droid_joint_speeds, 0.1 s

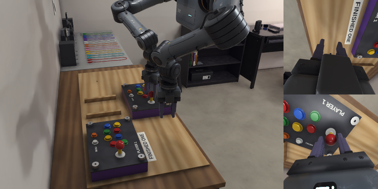R joints 74 -2 -112 103 -73 -20 158, 265 49 118, 0 0 -100, -61 79 0, 42. L joints 85 66 -125 132 -60 -26 -130, 267 298 142, 0 0 -100, 99 -16 0, 40. Torso joints 708. Base. Camera 597 1168 720, -22 -86 -46, -97 25 0

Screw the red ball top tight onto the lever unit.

[0.44, 0.19, -0.03, 0.56, 0.07, 0.22, -0.30, 0.55, -0.02, -0.03, 0.00, -0.01, 0.02, -0.01, 0.01, 0.58, 0.004, 0.000, 0.000, 0.00]
